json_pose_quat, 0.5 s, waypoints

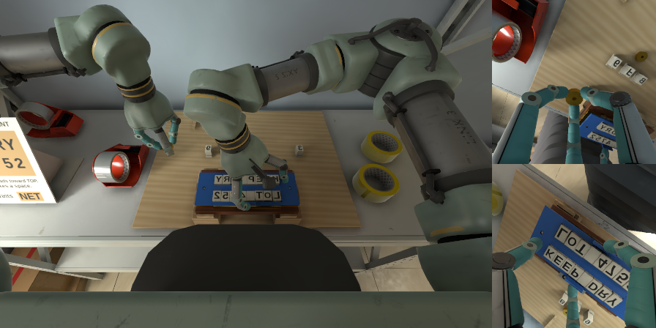R 334 -26 1011, -3 -31 -95, -5 95 -31, 104, tips 0 -62 147, 49 30 146, -53 27 147. L 427 200 1040, 0 0 -100, 87 -49 0, 21, tips 0 20 145, 17 -9 145, -16 -9 145. Base. Head 0 54. Camera 99 2 1416, 58 0 -81, 0 -100 0
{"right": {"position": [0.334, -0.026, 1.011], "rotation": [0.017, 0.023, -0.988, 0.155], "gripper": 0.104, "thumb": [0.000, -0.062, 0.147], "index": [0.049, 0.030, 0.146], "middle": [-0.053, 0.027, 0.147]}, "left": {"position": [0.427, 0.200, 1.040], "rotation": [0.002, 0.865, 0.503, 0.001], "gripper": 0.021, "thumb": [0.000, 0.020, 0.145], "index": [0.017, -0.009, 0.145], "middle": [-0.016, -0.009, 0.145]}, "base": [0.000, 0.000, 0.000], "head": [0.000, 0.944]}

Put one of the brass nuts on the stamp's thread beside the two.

{"right": {"position": [0.334, -0.026, 0.999], "rotation": [0.017, 0.023, -0.988, 0.152], "gripper": 0.088, "index": [0.042, 0.029, 0.146], "middle": [-0.046, 0.026, 0.148]}, "left": {"gripper": 0.007, "thumb": [0.000, 0.007, 0.139], "index": [0.000, 0.002, 0.136], "middle": [-0.001, 0.000, 0.137]}}
